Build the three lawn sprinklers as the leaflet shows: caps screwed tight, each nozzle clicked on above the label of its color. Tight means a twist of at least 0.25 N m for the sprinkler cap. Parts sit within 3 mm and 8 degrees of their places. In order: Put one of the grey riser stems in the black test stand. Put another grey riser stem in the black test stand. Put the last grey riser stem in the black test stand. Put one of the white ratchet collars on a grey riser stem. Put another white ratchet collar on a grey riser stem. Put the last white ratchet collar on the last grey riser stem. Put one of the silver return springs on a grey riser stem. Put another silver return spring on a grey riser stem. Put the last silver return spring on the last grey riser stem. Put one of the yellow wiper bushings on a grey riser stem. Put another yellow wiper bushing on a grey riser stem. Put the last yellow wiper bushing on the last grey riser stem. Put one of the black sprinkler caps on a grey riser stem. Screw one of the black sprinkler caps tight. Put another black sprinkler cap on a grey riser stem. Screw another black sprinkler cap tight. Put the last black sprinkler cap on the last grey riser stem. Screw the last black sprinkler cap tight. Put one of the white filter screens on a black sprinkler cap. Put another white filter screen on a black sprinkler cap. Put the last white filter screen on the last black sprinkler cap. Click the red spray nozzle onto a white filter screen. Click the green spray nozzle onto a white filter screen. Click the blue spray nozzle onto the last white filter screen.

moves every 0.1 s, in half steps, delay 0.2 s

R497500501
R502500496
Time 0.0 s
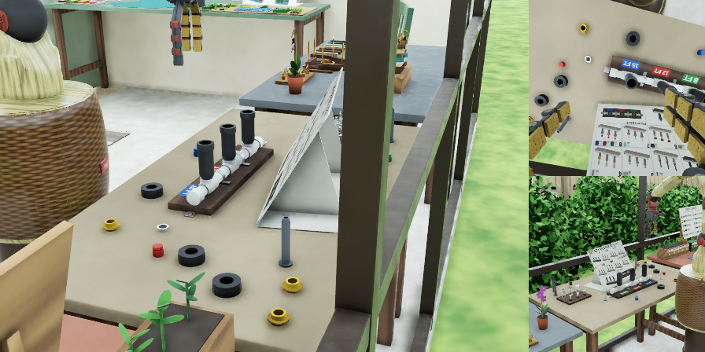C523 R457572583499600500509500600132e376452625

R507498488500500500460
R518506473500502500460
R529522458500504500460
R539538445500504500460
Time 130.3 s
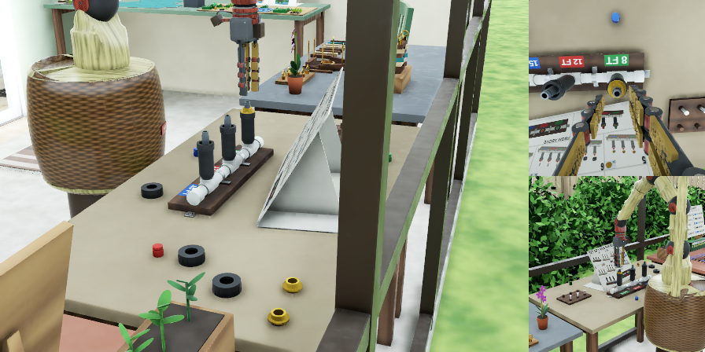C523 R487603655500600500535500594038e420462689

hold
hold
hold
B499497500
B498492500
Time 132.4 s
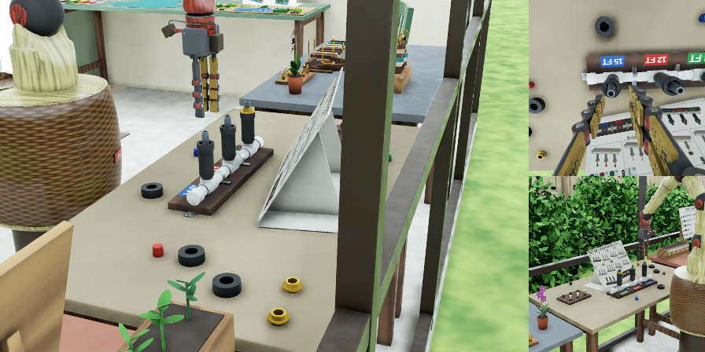C523 R462602591499600500536500593038e393462623

B485448499
B485451499
B486455500
B488459500
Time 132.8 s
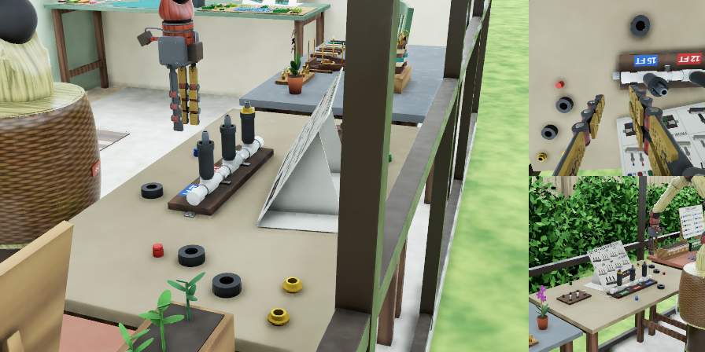C523 R452602566499600500536500593038e384462601

B490464500
B491469500
B492475499
B494481499
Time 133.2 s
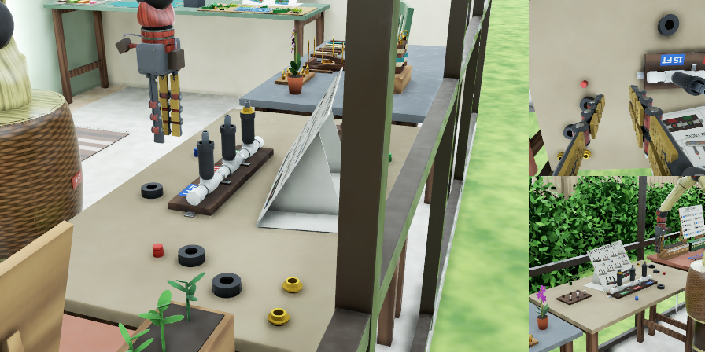C523 R446602550499600500536500593038e378462586

B496487500
B498492500
hold
hold
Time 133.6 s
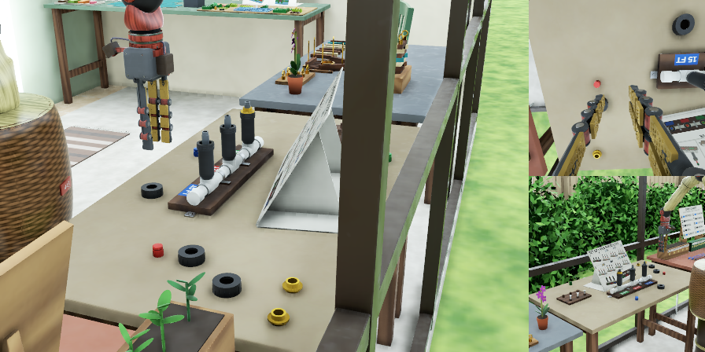C523 R443602544499600500536500593038e376462580

hold
hold
hold
R504498491
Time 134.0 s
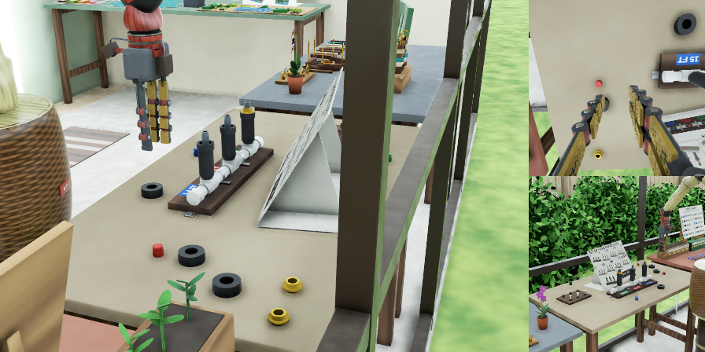C523 R443602544499600500536500593038e376462580

R512498481500500500503
R528508466
R539522449
R550534434
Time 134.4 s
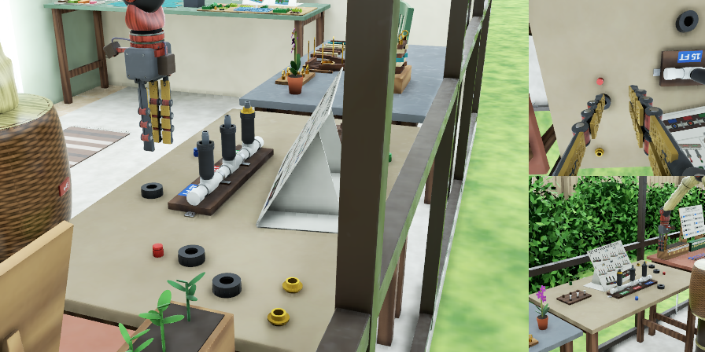C523 R446603540499600500536500593038e379463577

R557540427
R562544422
R562544422
R560544421
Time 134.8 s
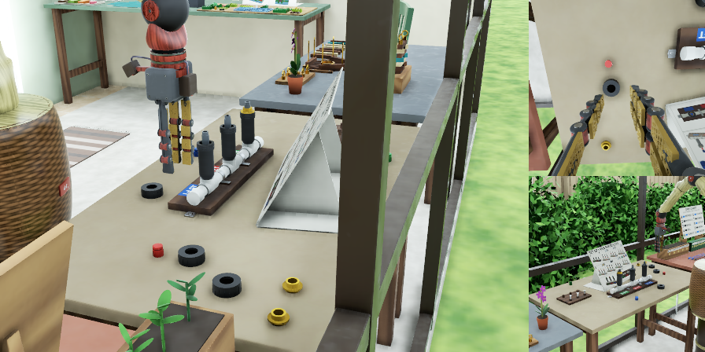C523 R460612523498600501536500593041e392473566

R559546423
R561548424
R561548424
R561548424
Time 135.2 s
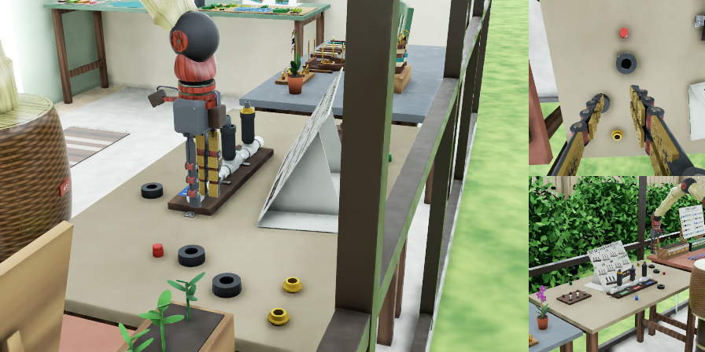C523 R474622506498600501536499593041e404488555

R561546424
R561548424
R559550423
R560552426
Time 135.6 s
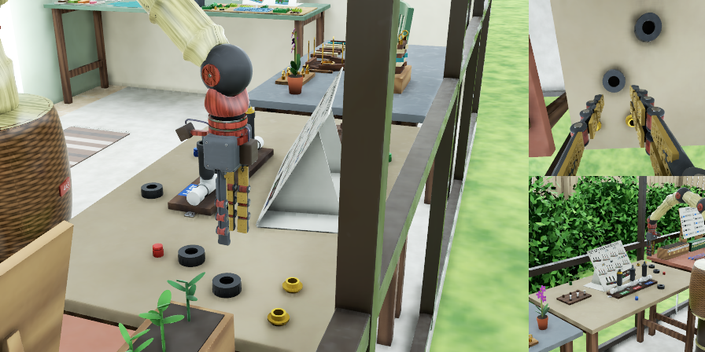C523 R485631491498600501536499593041e415506544

R559550427
R550544439
R539538449
R528528466
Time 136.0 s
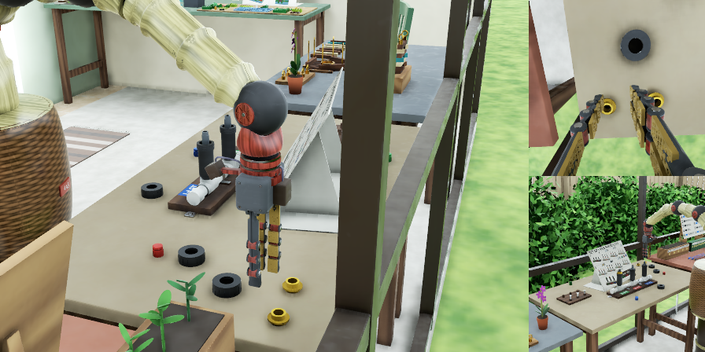C523 R499642475498600501536499593041e422531535

R517520481
R508510492
hold
hold
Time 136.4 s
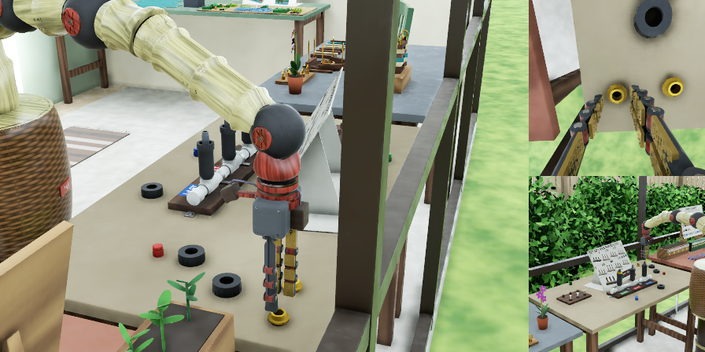C523 R502646471499600501536500593041e425543532

hold
hold
hold
R498498504
hold
